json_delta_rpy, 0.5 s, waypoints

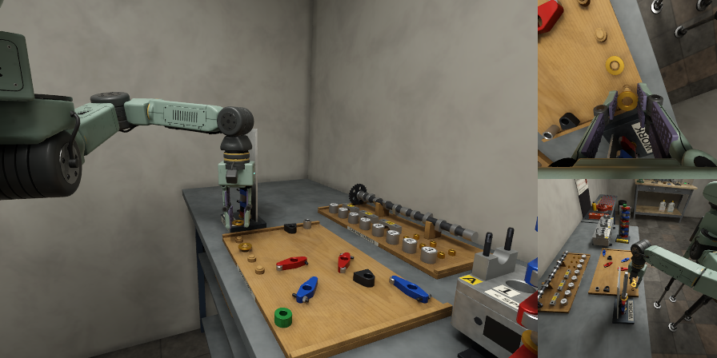R 605 -68 76, 0 0 -100, -62 78 0, 30. Base. Camera 138 -583 327, 73 65 -21, 66 -75 0

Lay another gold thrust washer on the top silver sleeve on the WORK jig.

{"arm": {"position": {"x": -0.3, "y": 38.4, "z": 192.4}, "rotation": {"roll": 0.0, "pitch": 0.0, "yaw": -25.4}, "grip": 0.22}}
